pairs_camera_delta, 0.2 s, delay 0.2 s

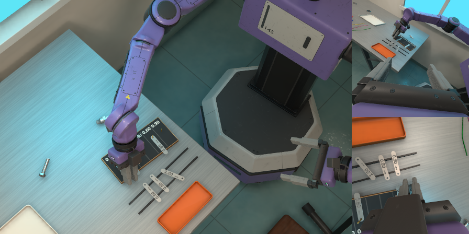R -131 176 1695, 6 80 60, -73 45 -52, 12. L 304 112 1546, -86 -14 48, 31 -90 29, 94. Camera 1654, 5 -42 -90

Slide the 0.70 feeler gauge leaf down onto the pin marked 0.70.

R: position x=+0 y=+2 z=+3 rotation rx=-0.1 ry=+0.0 rz=+0.0 grip=-4 | L: position x=+0 y=+0 z=+0
